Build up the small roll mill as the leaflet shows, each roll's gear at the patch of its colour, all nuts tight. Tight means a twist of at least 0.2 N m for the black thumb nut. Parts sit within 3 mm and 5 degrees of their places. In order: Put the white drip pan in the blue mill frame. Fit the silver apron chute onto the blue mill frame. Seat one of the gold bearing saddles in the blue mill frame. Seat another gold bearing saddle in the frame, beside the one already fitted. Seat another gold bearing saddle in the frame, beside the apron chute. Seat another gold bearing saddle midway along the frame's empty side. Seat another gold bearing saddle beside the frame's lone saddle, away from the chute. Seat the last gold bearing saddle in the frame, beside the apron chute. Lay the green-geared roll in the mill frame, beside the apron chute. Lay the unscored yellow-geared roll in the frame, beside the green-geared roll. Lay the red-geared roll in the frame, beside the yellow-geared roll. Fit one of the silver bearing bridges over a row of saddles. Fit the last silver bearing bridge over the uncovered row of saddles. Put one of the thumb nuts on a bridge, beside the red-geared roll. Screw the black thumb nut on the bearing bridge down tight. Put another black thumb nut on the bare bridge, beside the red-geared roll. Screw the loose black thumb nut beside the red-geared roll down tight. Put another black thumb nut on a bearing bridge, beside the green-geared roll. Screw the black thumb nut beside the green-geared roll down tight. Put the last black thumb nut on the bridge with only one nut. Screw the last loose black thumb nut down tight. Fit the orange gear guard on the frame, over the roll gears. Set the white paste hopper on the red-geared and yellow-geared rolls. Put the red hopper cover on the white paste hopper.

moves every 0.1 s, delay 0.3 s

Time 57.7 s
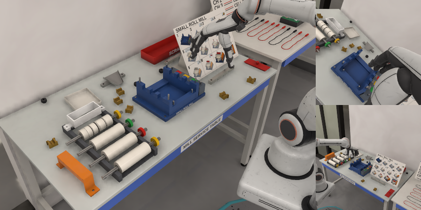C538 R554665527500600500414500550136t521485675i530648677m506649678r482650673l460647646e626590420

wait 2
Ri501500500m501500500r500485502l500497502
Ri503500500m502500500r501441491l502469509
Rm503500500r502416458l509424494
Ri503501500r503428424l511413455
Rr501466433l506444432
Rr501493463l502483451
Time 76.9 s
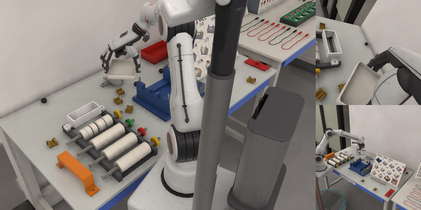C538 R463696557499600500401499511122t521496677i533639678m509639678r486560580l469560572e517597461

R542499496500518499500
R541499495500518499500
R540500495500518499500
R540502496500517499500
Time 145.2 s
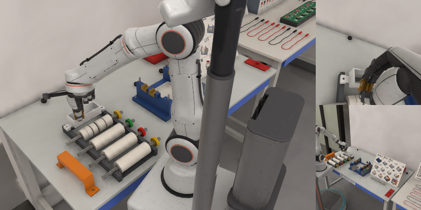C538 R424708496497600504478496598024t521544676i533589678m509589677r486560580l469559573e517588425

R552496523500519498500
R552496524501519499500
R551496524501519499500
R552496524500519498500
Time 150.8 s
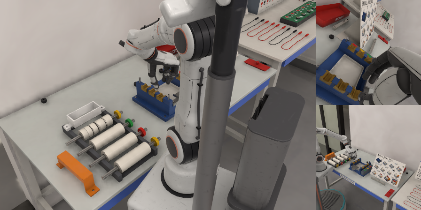C538 R503697532502600502571497571036t521538677i533595678m509595677r486558593l470556585e524587421

B498494500
B496486500
B494477500
B491470500
B489463500
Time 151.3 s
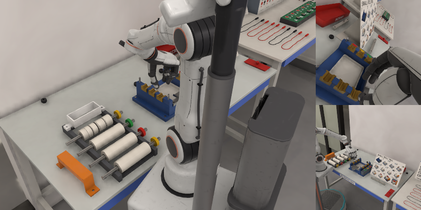C538 R504697533503600502571496571036t521538677i533595678m509595677r486557594l470556585e526587423

B487456500
B486449499
B485445499
B483440500
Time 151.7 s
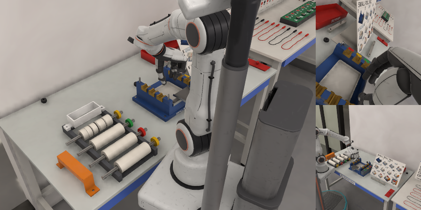C538 R515697543503600503571496571036t521538677i533595678m509595677r486557594l470556585e538587434

B482436500
B481433499
B481433499
B481432500
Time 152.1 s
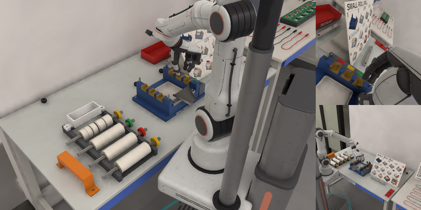C538 R533697561503600502571496571036t521538677i533595678m509595677r486557594l470556585e557587453

B481433500
B481436500
B482438500
B483441499
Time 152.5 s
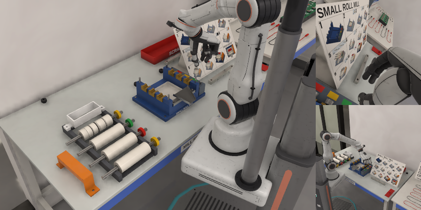C538 R556697582502600502571497571036t521538677i533595678m509595677r486557594l470556585e579587474

B484445499
B486450500
B488457500
B490465500
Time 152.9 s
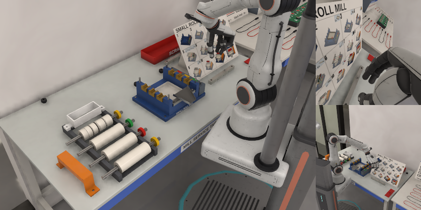C538 R576697601502600502571497570036t521538677i533595678m509595677r486557594l470556585e599587492

B492472500
B494479500
B497487500
hold
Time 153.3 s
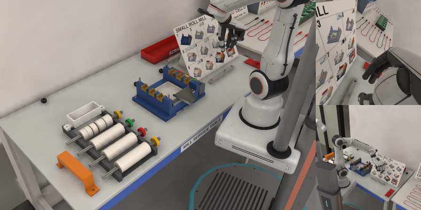C538 R590697614502600502571497570036t521538677i533595678m509595677r486557594l470556585e611587504

hold
hold
hold
R499500499i500501500m500501500
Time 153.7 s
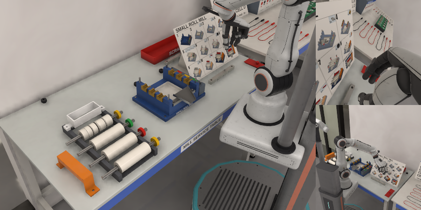C538 R593697617502600502571497570036t521538677i533595678m509595677r486557594l470556585e613587506

R493500493500498500500t500494500i500506500m500506500
R485499486500495500500t500491500i500509500m500509500
R476499477501492500500
R468500470501490499500
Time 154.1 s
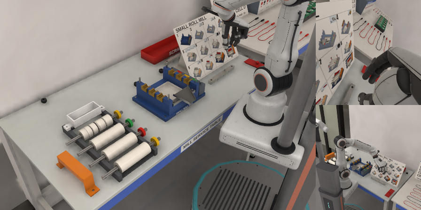C538 R592697617502600502571497571036t521538677i533595678m509595677r486557594l470556585e614587506

R463500465500489499500
R462500464500488500500
R461500464499488501500
R461500463499488501500
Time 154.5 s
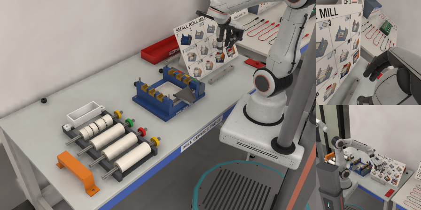C538 R581697606504600505561494579053t521529677i533604678m509604678r486557594l470556585e619588500

R461500464499487500500
R461500464499487500500
R460500464499488501500
R460500463499487501500
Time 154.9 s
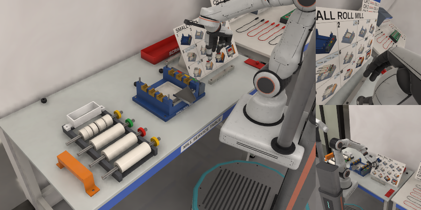C538 R564697590504600507546492588053t521529677i533604678m509604678r486557594l470556585e625589499

R461500464498487501500
R461500464498488501500
R461500464499488501500
R460500463499487501500
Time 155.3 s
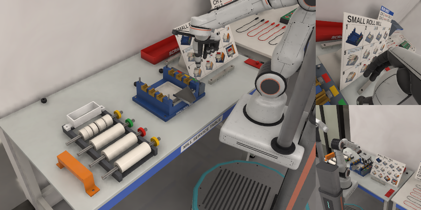C538 R546696574503599510529490595053t521529677i533604678m509604678r486557594l470556585e625588503

R460500463499487501500
R461500463499487500500
R460500463499487500500
R460500464499487501500
